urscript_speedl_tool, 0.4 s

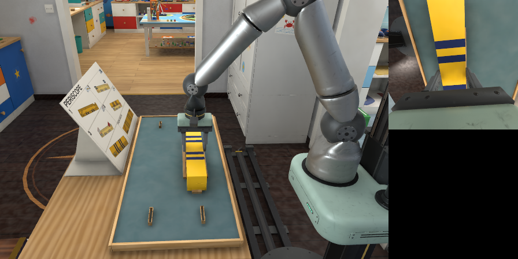R 6 535 834, 0 100 0, -100 0 -5, 57. Camera 609, 1 49 87, 100 -1 0

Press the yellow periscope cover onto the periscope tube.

speedl(in_tool([0.000, 0.000, 0.010, 0.00, 0.00, 0.00]), a=5)
rq_move(73)
